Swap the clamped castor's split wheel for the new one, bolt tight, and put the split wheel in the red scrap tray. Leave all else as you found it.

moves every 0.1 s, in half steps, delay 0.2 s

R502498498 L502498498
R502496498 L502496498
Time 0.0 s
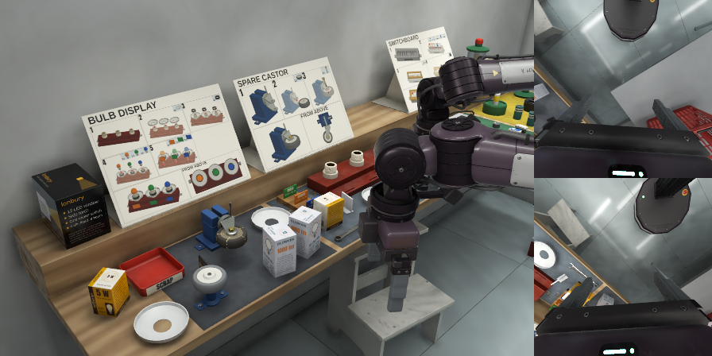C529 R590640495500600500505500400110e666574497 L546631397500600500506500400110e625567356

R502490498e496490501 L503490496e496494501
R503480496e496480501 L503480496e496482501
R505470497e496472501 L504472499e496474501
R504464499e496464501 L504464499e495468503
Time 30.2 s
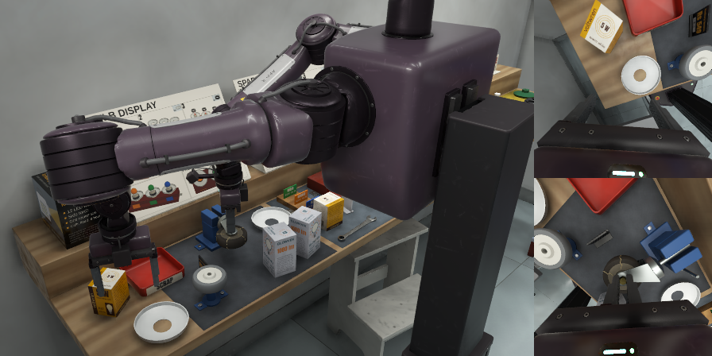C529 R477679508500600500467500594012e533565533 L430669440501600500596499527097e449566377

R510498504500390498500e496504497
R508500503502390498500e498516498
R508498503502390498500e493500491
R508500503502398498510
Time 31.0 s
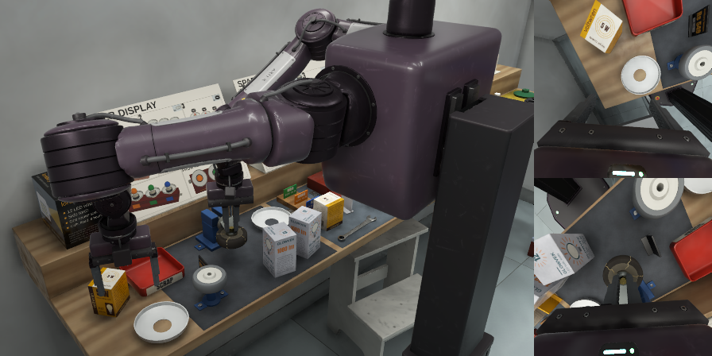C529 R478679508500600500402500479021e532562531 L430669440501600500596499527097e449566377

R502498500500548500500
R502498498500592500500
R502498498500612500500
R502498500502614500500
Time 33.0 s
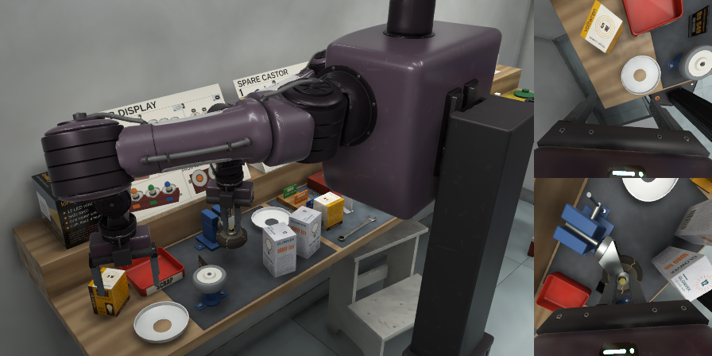C529 R478679508500600500588500453021e540586538 L430669440501600500596499527097e449566377

R502498500500616500500e497500495
R502498498500614502500e497502495
R504498499500614502500e498500498
R504498501500606500479e497502495
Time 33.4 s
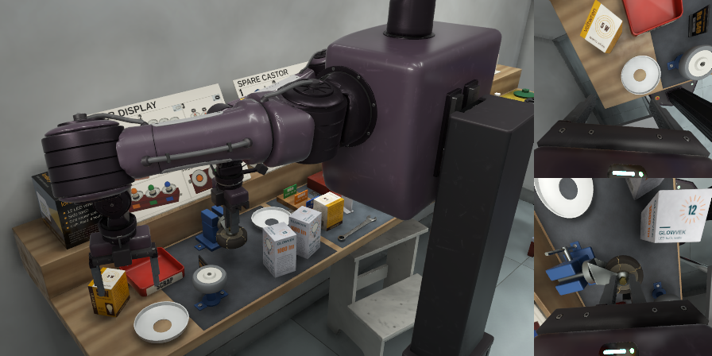C529 R477679508500600500530500405021e540586538 L430669440501600500596499527097e449566377

R504498501500566500500
R504500499500524500500
hold
hold
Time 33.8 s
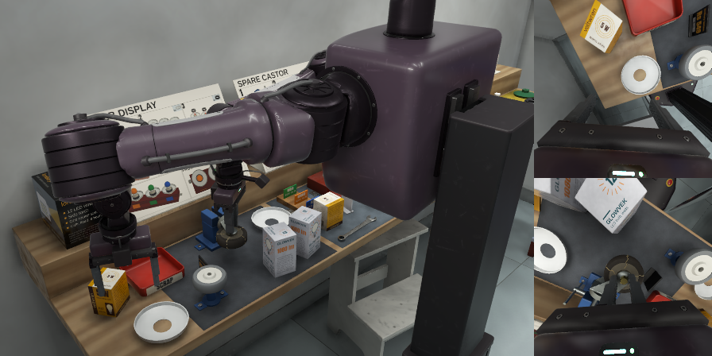C529 R478679508500600500469500405013e540587538 L430669440501600500596499527097e449566377

hold
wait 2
R504500503500450500500
R504498503500402500500e487472496
R504500501500386500500
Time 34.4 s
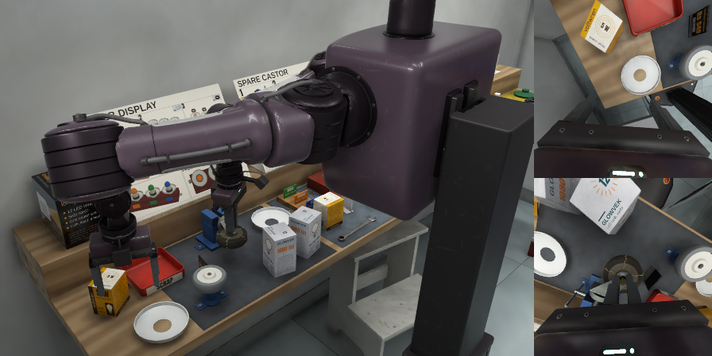C529 R478679508500600500483500401012e540586538 L430669440501600500596499527097e449566377

R504500501500386500500
R504500501500386500500e482466489
R504500501500384500500
R504500499502384500500
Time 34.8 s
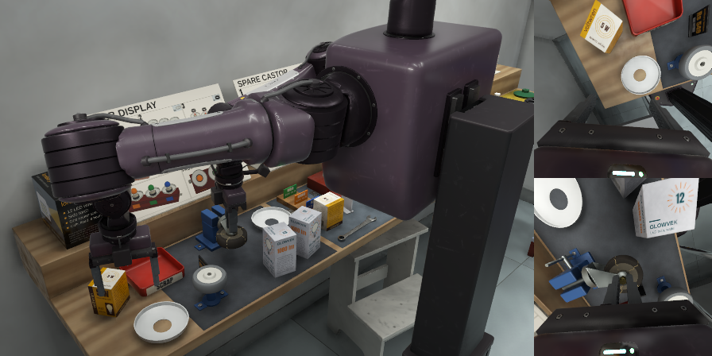C529 R477679508500600500555500417012e538578538 L430669440501600500596499527097e449566377

R506500499502386500500
R506500499500386500500
R506500499500386498500e479466478
R506500499500384498500
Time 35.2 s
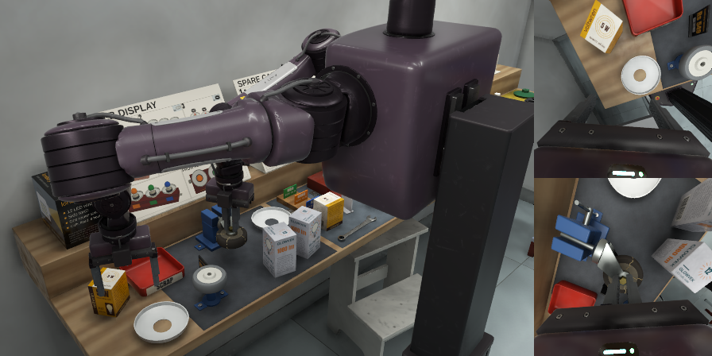C529 R477679508500600500599500489012e536571536 L430669440501600500596499527097e449565377

R508500499500384500500
R508500499502386500500e492488488
R508500499502386498500e493502493
R508500499500386498500e494506497
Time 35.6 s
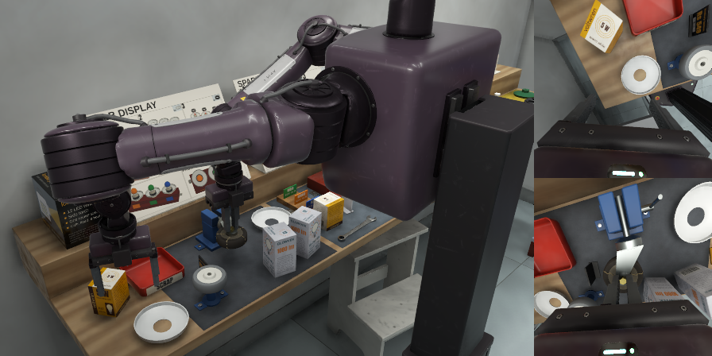C529 R477679508500600500572500569012e533565533 L430669440501600500596499527097e449565377

R510500500500386498500e497506495
R510500502500386498500e497504495
R510500502500384498500e497504495
R510500502500384498500e497508495
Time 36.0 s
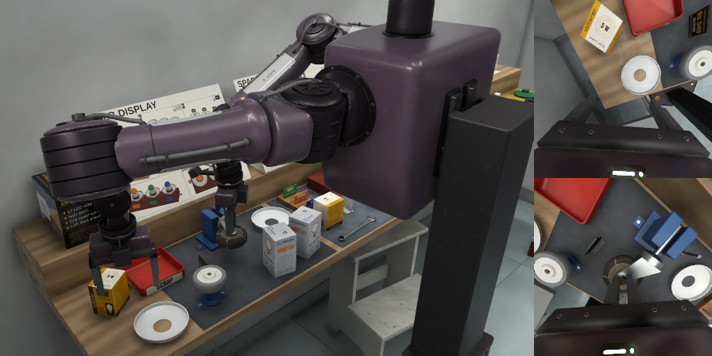C529 R477679508499600500483500599012e533565533 L430669440501600500596499527097e449566377

R510500502500386498500e497508495
R510500504502386498500e495504495
R508500503502386498500e493504495
R508500503502386498500e493502495
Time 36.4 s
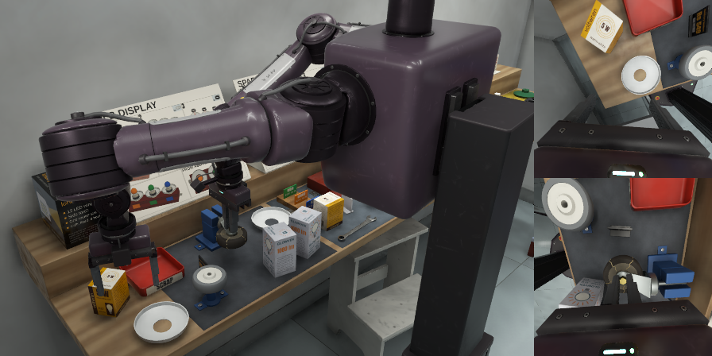C529 R477679507499600500419500559012e533565533 L430669440501600500596499527097e449566377

R508500503502394498510e490490486
R508500503502434498509
hold
R506500503500498500500
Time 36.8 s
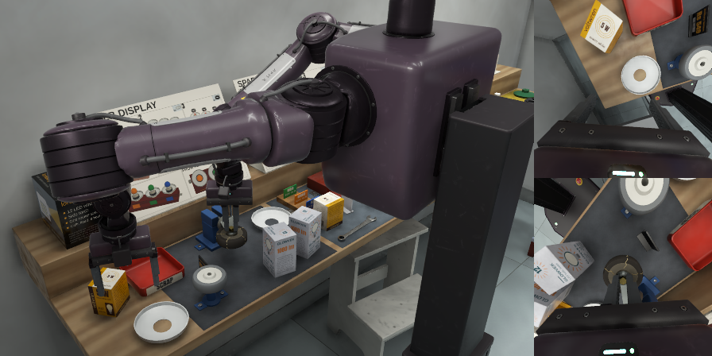C529 R477679507500600500401500483012e533563532 L430669440501600500596499527097e449566377

R502498500500508500500
R502498498500548500500
R503498496500592500500
R502498500500612500500
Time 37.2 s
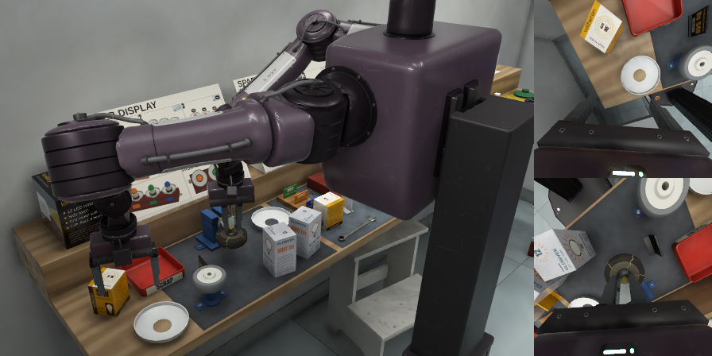C529 R478679508500600500400500494021e533564533 L430669440501600500596500527097e449566377

R502498500500614500500
R504498501500614500500
R504498501502614500500
R504500501502614502500
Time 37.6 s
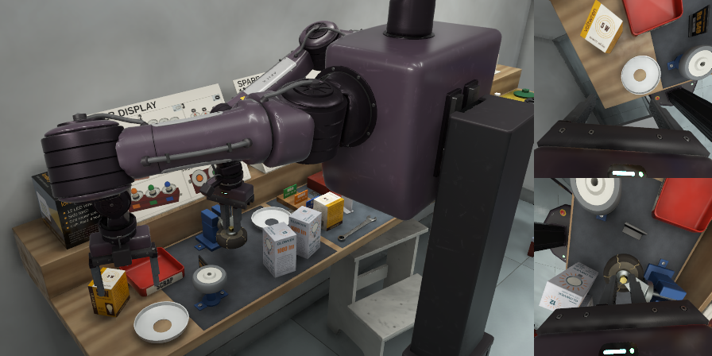C529 R478679508501600500431501572021e536572536 L430669440501600500596499527097e449566377

R504500499500614502500
R502498498500614500500
R502498500500614500500
R502500500500614500500
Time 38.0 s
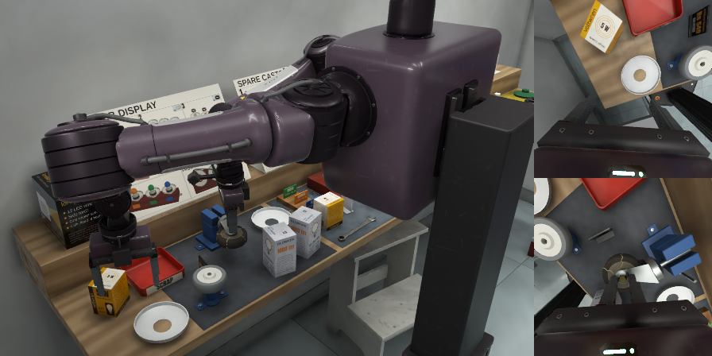C529 R478679508500600500511500599021e538580538 L430669440501600500596499527097e449566377

R504500501500614500500
R504498501500614500500e501510496
R504498499500614500500e497498495
R502498498502614500500e499498496
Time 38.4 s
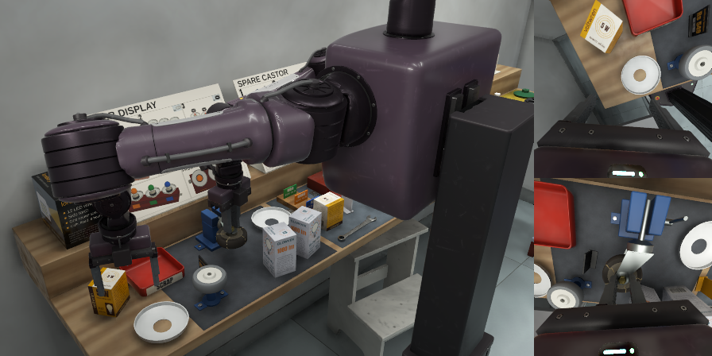C529 R478679508500600500583500556021e540586538 L430669440501600500596499527097e449566377

R504498499502614500500e497502495
R504498501500614500500e497504495
R504498501500616502500e496498497
R504500501500616502500e496496497
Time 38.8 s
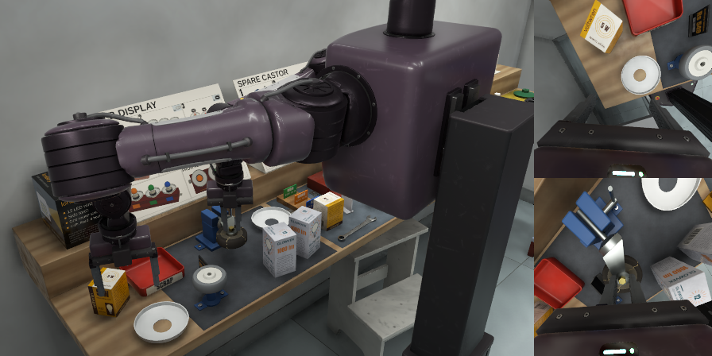C529 R478679508500600500599500483021e540586538 L430669440501600500596499527097e449566377

R504498501500614500500e497502495
R502498500500614500500e495502493
R502498498500614500500e499500496
R504498501500614500500e497500495
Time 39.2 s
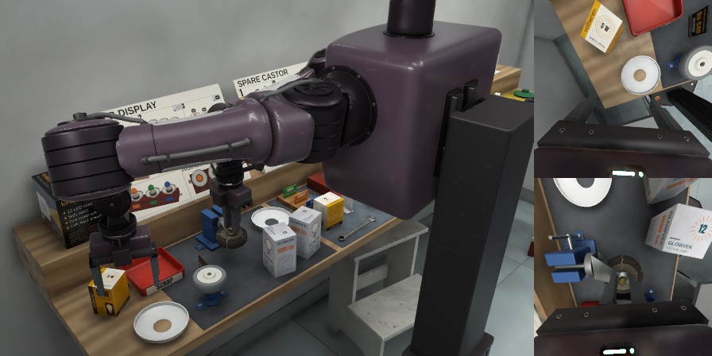C529 R478679508500600501541500409021e540586538 L430669440501600500596500527097e449566377

R504500501500606500479e499504496
R504498499500566502500
R504498499500524502500
hold
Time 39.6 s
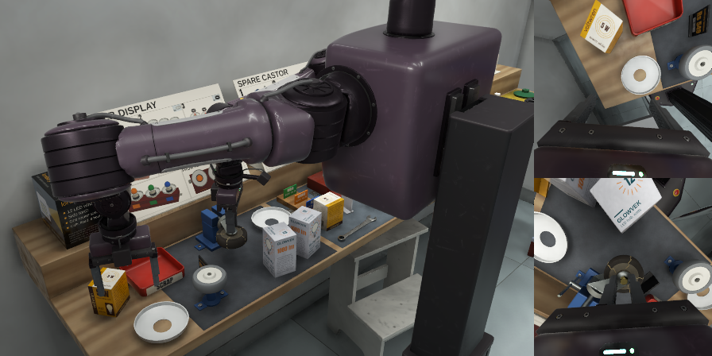C529 R478679508500600501473501404021e540586538 L430669440501600500596499527097e449566377

hold
hold
R504498503500450500500e487482494
R504498503500402500500
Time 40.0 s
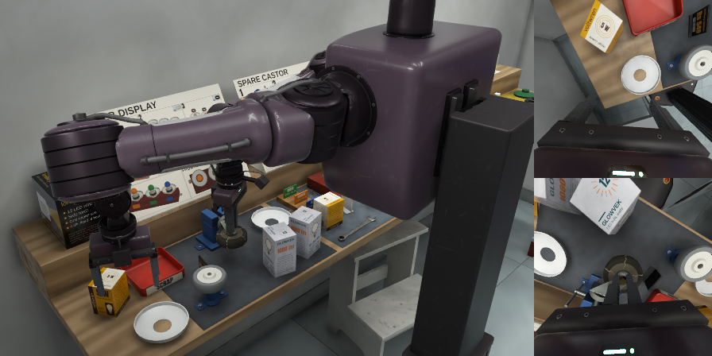C529 R478679508500600500473500404012e541586538 L430669440501600500596499527097e449566377

R504498501500386500500
R504498501500386498500e482466489
R504498501500384500500
R504498501502384500500
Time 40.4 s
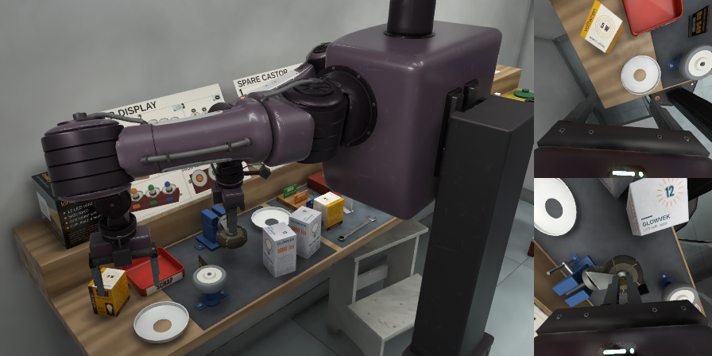C529 R478679508500600500556500417012e538580538 L430669440501600500596500527097e449565377

R504498499502386500500
R504500499500386500500e483462483
R506500499500386500500
R506500499500386500500
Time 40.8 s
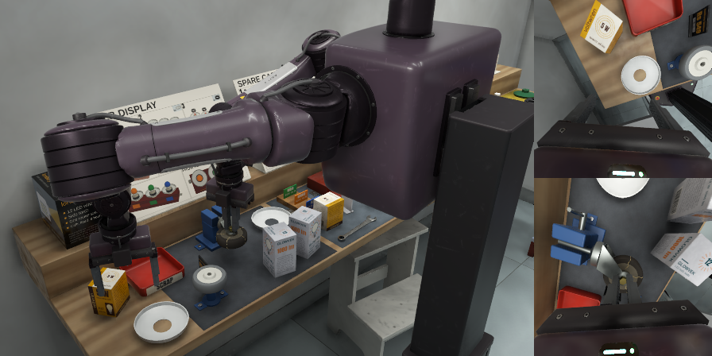C529 R477679508500600500598500478012e536572536 L430669440501600500596499527097e449566377

R506500499500384500500
R508500499502384500500e489478484
R508500499502386500500e493494491
R508500499500386498500e495504495
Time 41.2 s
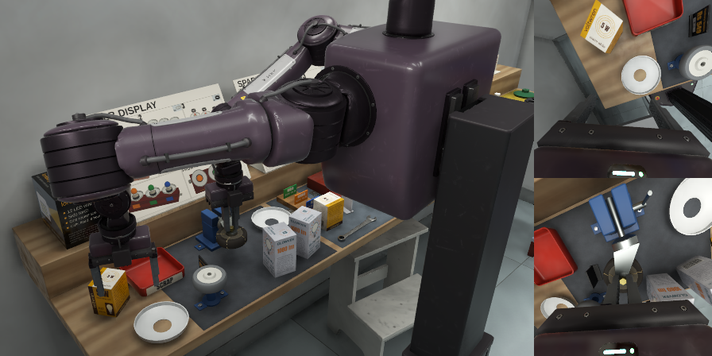C529 R477678508499600500579500561012e533565533 L430669440501600500596499527097e449566377

R510500500500386498500e497506495
R510500500500386498500e497508495
R510500500500386498500e495502495
R510500502500386498500e494504497
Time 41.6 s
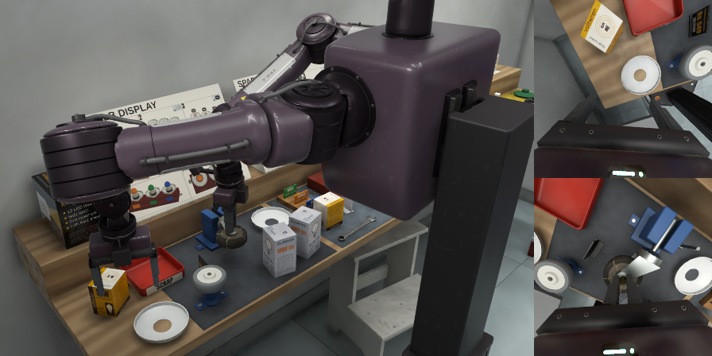C529 R477678508499600500494500600012e533565533 L430669440501600500596499527097e449566377

R510500502502384498500e495504495
R510500502502386498500e494506497
R510498504502386498500e497506495
R510498504500386498500e496502497
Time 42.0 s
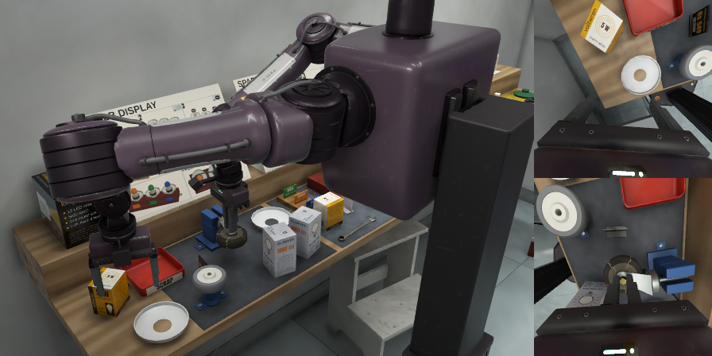C529 R477678507499600500426500567012e533565533 L430669440501600500596499527097e449566377

R510500504500386498500e493496491
R508500503502394498510e489486484
R507500505502434498509
hold
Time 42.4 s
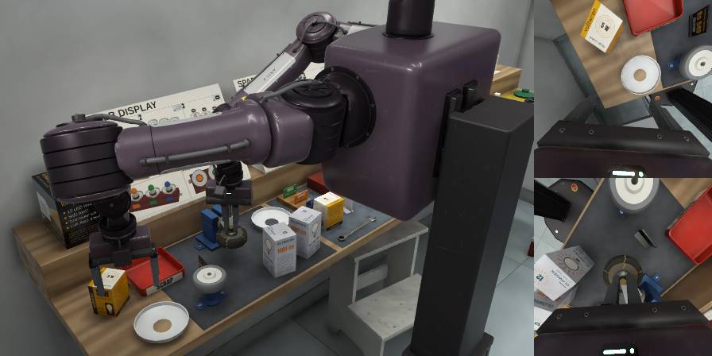C529 R477678507500600500401500483012e533563532 L430669440501600500596499527097e449565377

R504498503500498500500
R502498498500508500500
R502498498500548500500 L502498498
R502498498500592500500
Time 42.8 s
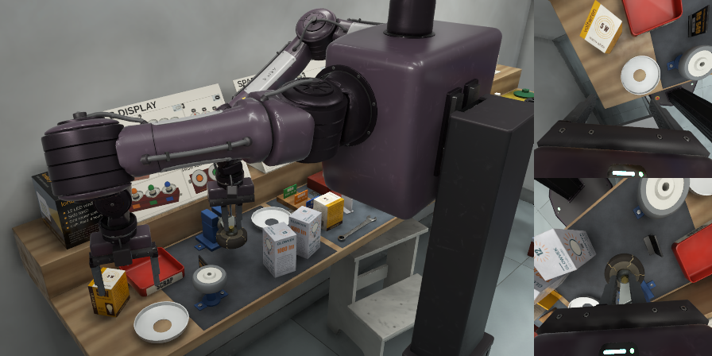C529 R478678508500600500401500486021e532562532 L430669440501600500596500527097e449565378

R502498498500612502500
R504500501502614502500
R504500501500614500500
R502498500500614500500
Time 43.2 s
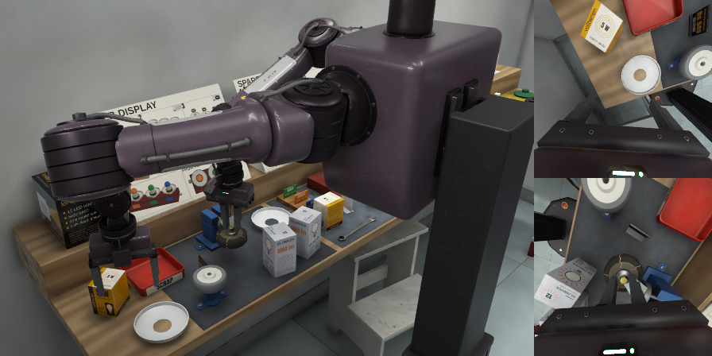C529 R478679508500600500423500564021e535570536 L430669440501600500596499527097e449565377

R502498500500614500500
R504498499500614500500
R504498499500614500500
R504498501500614502500
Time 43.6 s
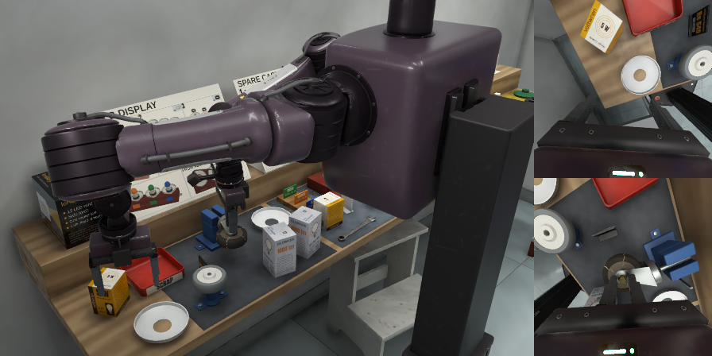C529 R478678508500600500489500599021e538578538 L430669440501600500596499527097e449565377

R504500501500614502500
R504500501500614500500
R502498500500614500500e497512493
R502498498500614500500
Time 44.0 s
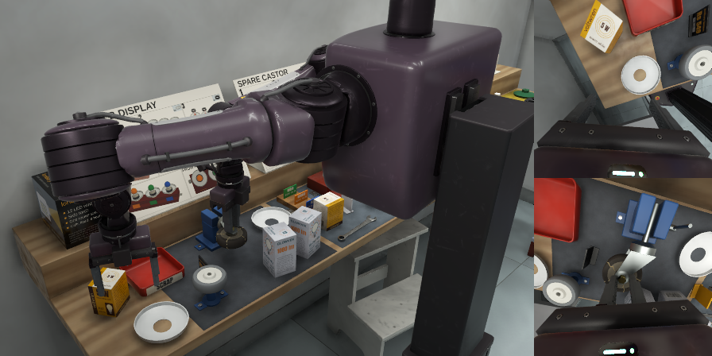C529 R478678508500600500569500572021e540585539 L430669440501600500596500527097e449565377

R502498498500614500500e497500495
R504500501500614500500e493492495
R502498500500614500500e497498495
R504498501500616500500e497500495
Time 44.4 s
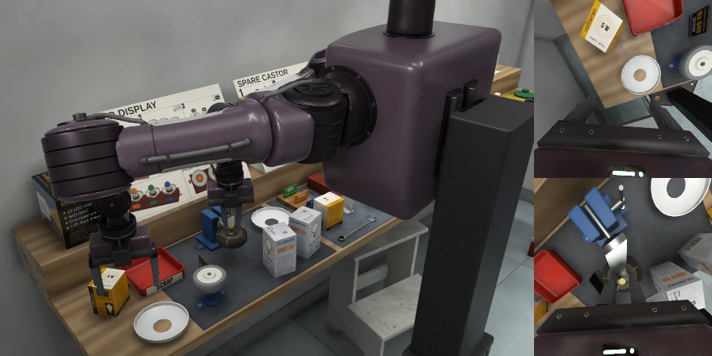C529 R477679508500600500599500483021e540585538 L430669440501600500596499527097e449565377

R504498501500616500500e497504495
R504498499500614500500e497502495
R504500499500614500500e495496495
R502498500500614500500e499500496
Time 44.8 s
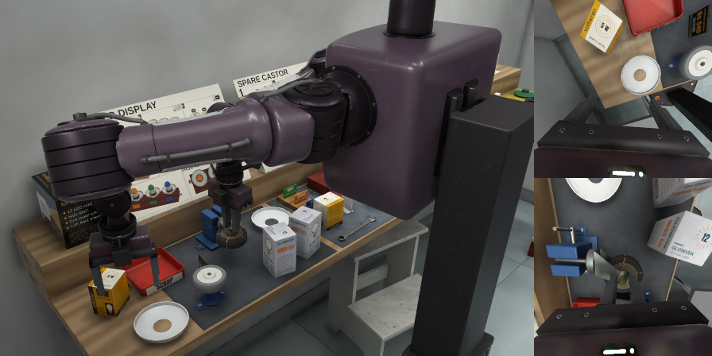C529 R478679508500600500559500420021e540586538 L430669440501600500596499527097e449566377

R504498501500614500500e497500495
R504498501500608500479
R504498499500566500500
R504500501500522500500
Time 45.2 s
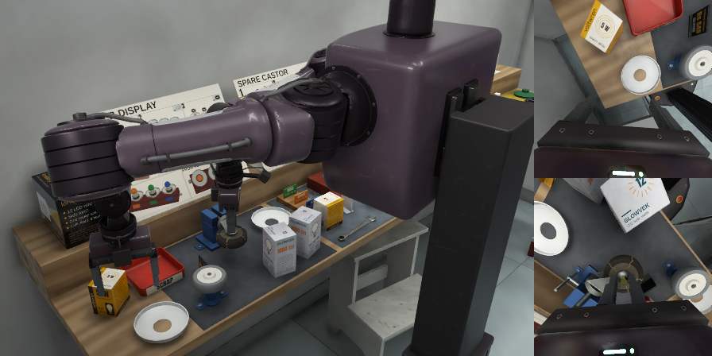C529 R477678508500600500479501402021e540586538 L430669440501600500596499527097e449565377

hold
R502498498500500502500
hold
hold
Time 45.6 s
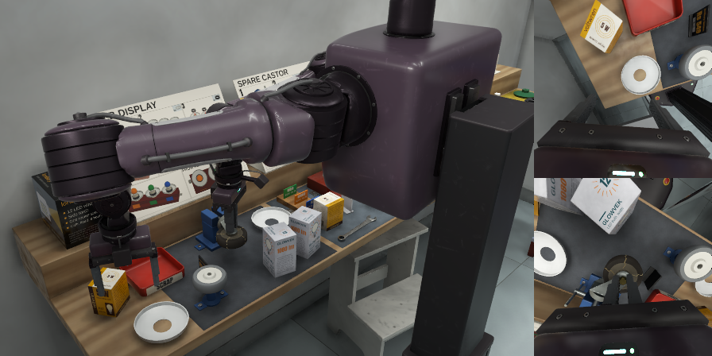C529 R478679508500600500469500405012e541587538 L430669440501600500596499527097e449565377

hold
R504498501500452500500e490482496
R504498501500404500500
R504498501500386500500
R504498501500386500500
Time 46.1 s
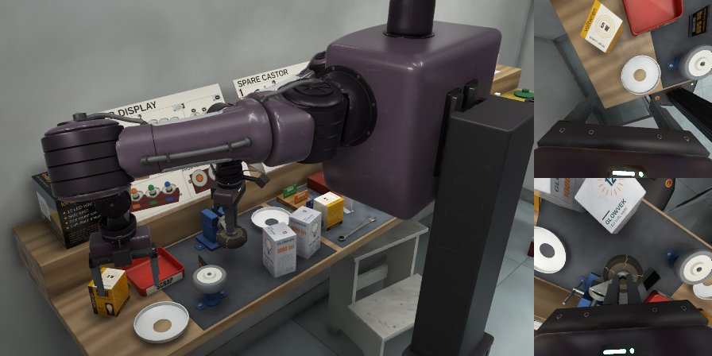C529 R478679508500600500494500400012e540584538 L430669440501600500596500527097e449566377

R504498501500386500500e485466491
R504498501502386500500
R504498499502386500500
R506498499500386500500
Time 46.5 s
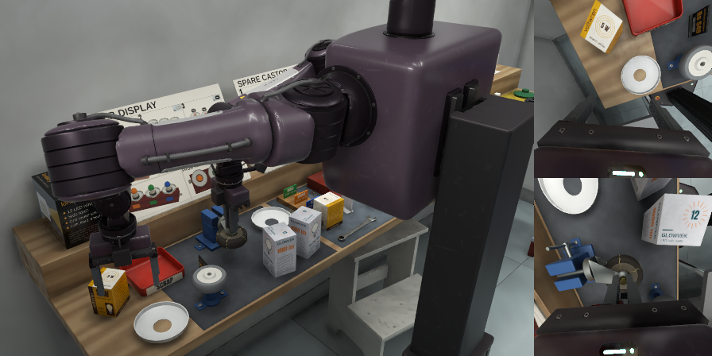C529 R477678508500600500579500439012e537577538 L430669440501600500596499527097e449565377

R506498499500384500500e484462485
R506498499502384500500
R506498499502386500500
R508498499500386498500
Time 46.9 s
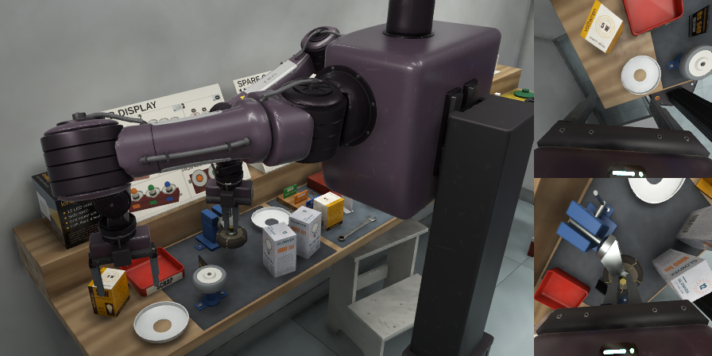C529 R477678508500600500599500511012e535569535 L430669440501600500596499527097e449566377

R508498499500386498500e488482486
R508498499500386498500e493498491
R508498499500384498500e495504495
R508498499500384500500e498506500
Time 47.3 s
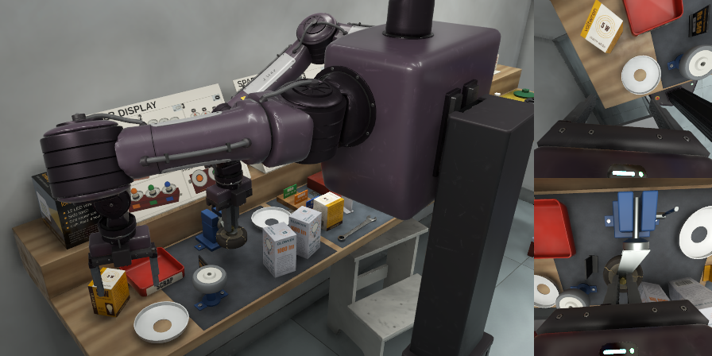C529 R477678508500600500546500589012e533564533 L430669440501600500596499527097e449566377

R510498502500386500500e498506498 Le499500506
R510498502502386498500e495502495
R510498502502386498500e495502495
R510498502500386498500e497506495
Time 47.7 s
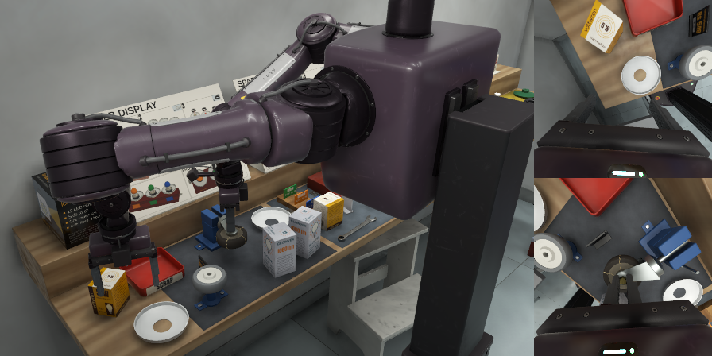C529 R477678508500600500461500592012e533565533 L430669440501600500596499527097e449566377

R508498503500386498500e494502497
R508498503500386500500e497500495
R508498503502386500500e493490491
R508498503502394498510
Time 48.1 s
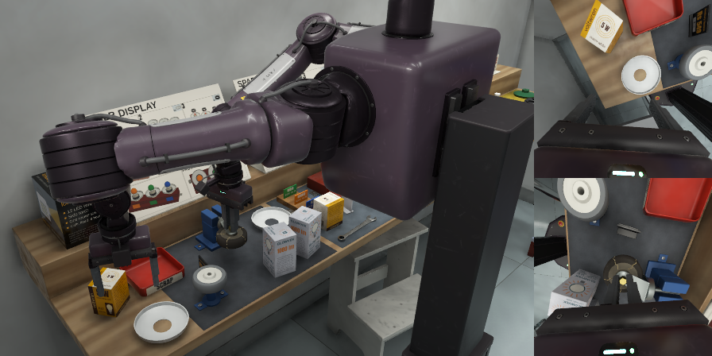C529 R477678507500600500408500540012e533564533 L430669440501600500596499527097e449566377

R508498503502434498509
hold
R504498501500498500500
R502498500500508500500
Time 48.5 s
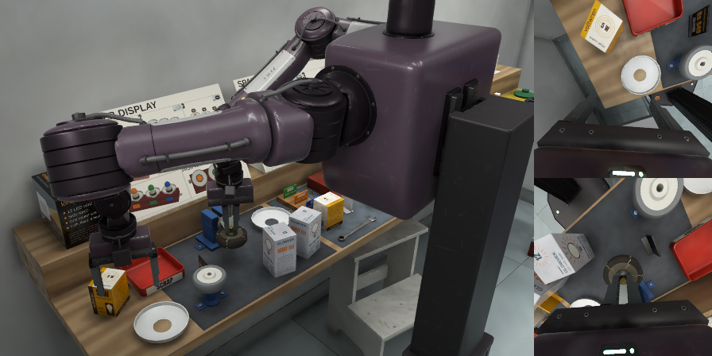C529 R478678508500600500402500479021e532561531 L430669440501600500596499527097e449565377

R502498500500546500500
R502498498500588500500
R502500498500608500500
R504500501500610500500
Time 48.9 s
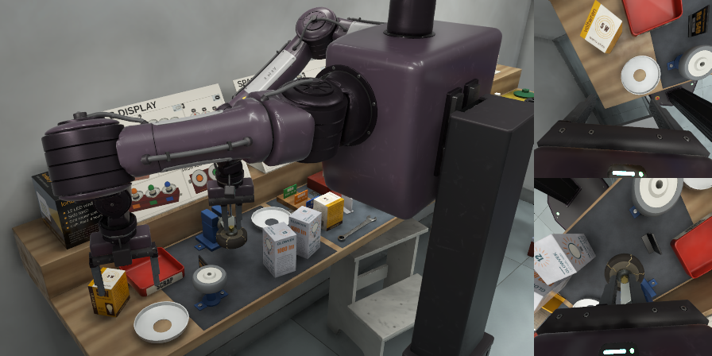C529 R478678508500600500401500513021e533564533 L430669440501600500596499527097e449565377

R504498501500610502500
R504498501500610502500
R504498501500610500500
R502498500500610500500
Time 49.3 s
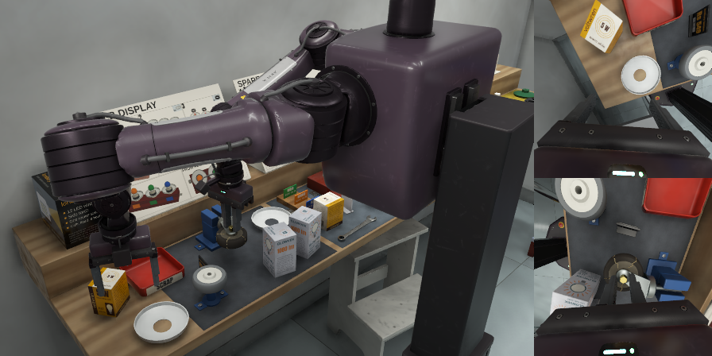C529 R478678508500600500444500583021e536572537 L430669440501600500596499527097e449565377

R502500498500608500500
R504500499500608500500
R504498501500610500500
R502498500500610500500
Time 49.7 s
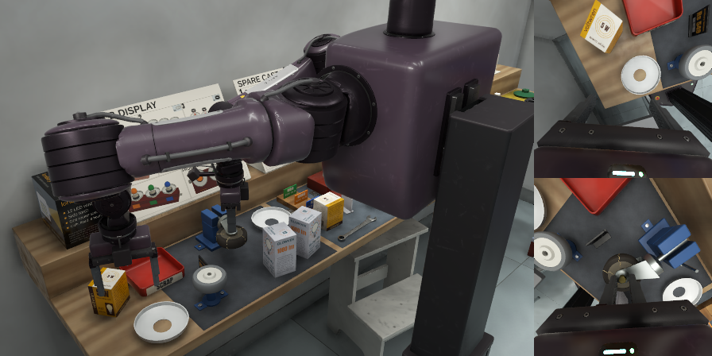C529 R478678508500600500523500597021e539580538 L430669440501600500596499527097e449565377

R502498500502610500500
R504498501502610500500e497512493
R504500499500610500500e497504495
R502498498500608500500e497498495
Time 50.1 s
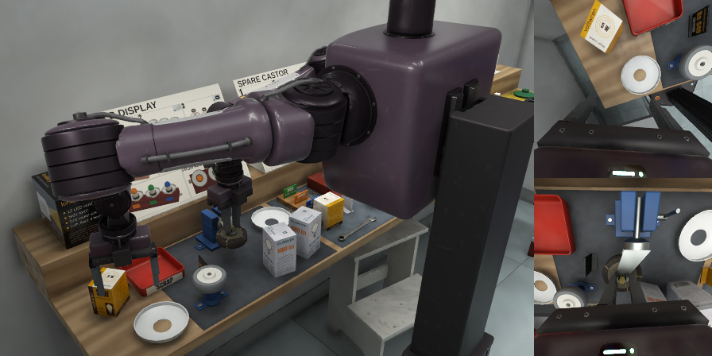C529 R478678508500600500588500547021e540585538 L430669440501600500596500527097e449565377

R504498501500610500500e497500495
R504498501500610502500e495502495
R504500501500610500500e497498495
R504498501500602500479e497500495
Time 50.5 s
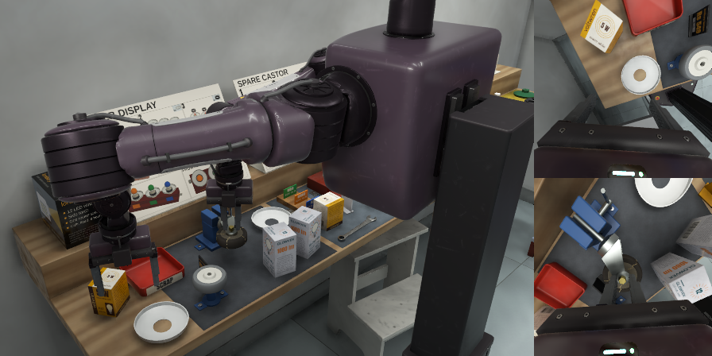C529 R478678508500600500594500466021e540585538 L430669440501600500596499527097e449565377

R502498500500564500500
hold
hold
hold
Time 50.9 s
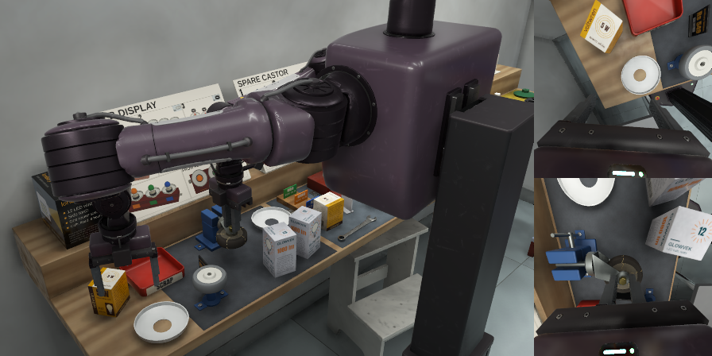C529 R478678508501600500567500426012e540585538 L430669440501600500596499527097e449565377

hold
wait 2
R504498499500454502500
R504498499500406502500
R504498499500388500500e483464493
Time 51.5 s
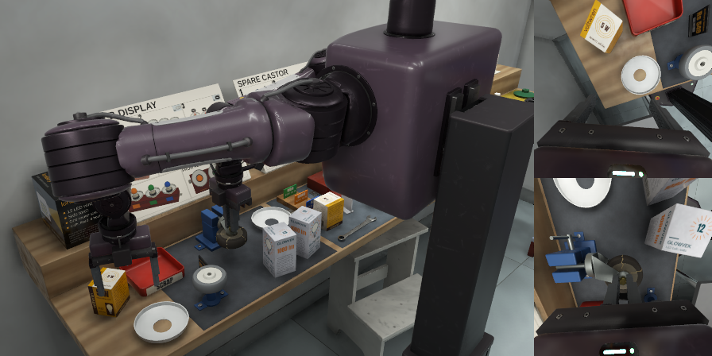C529 R478678508500600500577500436012e540585538 L430669440501600500596499527097e449565377

R504498499500386500500
R507498497500388500500
R507498497500388500500
R507498497500388498500
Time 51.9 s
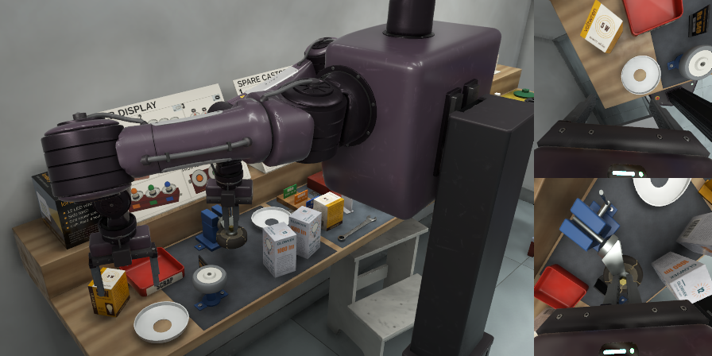C529 R477678508500600500597500526012e538577538 L430669440501600500596499527097e449566377

R509498497500388498500
R509498497500388500500
R508498499500388500500e483464483
R510498500500386498500e482462477
